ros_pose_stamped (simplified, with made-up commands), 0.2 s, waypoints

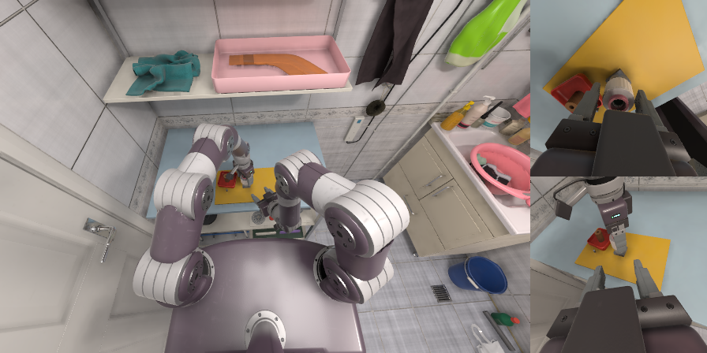R 389 11 964, 73 44 -52, 52 -86 -1, 54. L 513 85 892, 0 0 -100, -73 -68 1, 64. Base. Camera 12 -1 1715, 53 -1 -85, -2 -100 0
right_pose: {position: {x: 0.3893, y: 0.0110, z: 0.9638}, orientation: {x: -0.842, y: -0.232, z: -0.469, w: 0.135}}
right_gripper: {position: 0.0536}
left_pose: {position: {x: 0.5131, y: 0.0850, z: 0.8919}, orientation: {x: 0.918, y: -0.397, z: -0.001, w: 0.003}}
left_gripper: {position: 0.0642}
base: {forward: 0.0000, left: 0.0000, turn_left: 0.000}

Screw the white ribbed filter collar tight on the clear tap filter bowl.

right_pose: {position: {x: 0.3893, y: 0.0112, z: 0.9638}, orientation: {x: -0.842, y: -0.232, z: -0.469, w: 0.134}}
left_pose: {position: {x: 0.5132, y: 0.0848, z: 0.8918}, orientation: {x: 0.984, y: -0.176, z: -0.002, w: -0.001}}
base: {forward: 0.0000, left: -0.0001, turn_left: 0.000}
